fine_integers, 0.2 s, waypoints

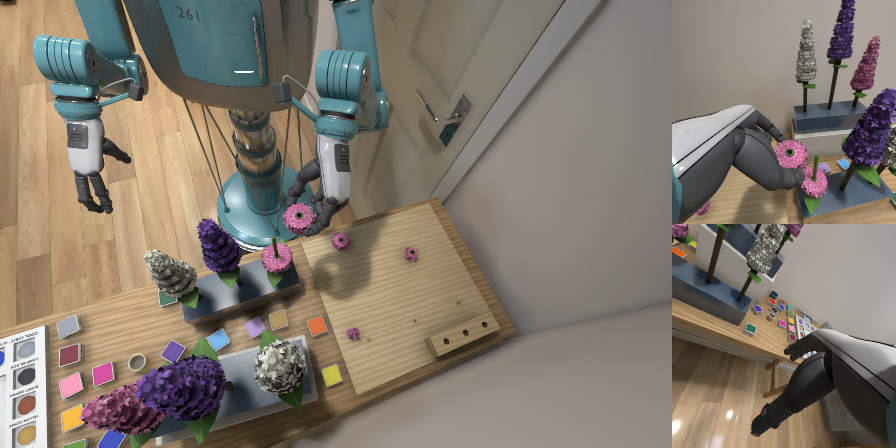R 416 -162 172, 0 0 -100, 100 0 0, 96, tips 15 -12 123, 21 106 124, 4 106 125. L 505 221 284, 33 -47 -82, -82 -57 0, 28, tips 15 -17 124, 15 -75 125, 6 -44 63. Base. Camera 751 249 761, -45 6 -89, -7 99 10
41627,-16225,17157,22215,22214,0,9600,1503,-1202,12307,2122,10563,12425,404,10632,12533,50500,22079,28399,24408,-12799,7755,2816,1536,-1658,12409,1499,-7501,12511,640,-4447,6322,0,0,0

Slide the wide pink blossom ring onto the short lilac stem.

41632,-16230,17152,22215,22217,-4,9600,1500,-1198,12309,2123,10560,12426,403,10630,12534,51902,20040,28240,24398,-12799,7755,1285,1535,-2883,12238,1621,-6327,12323,642,-4454,6321,1,2,0
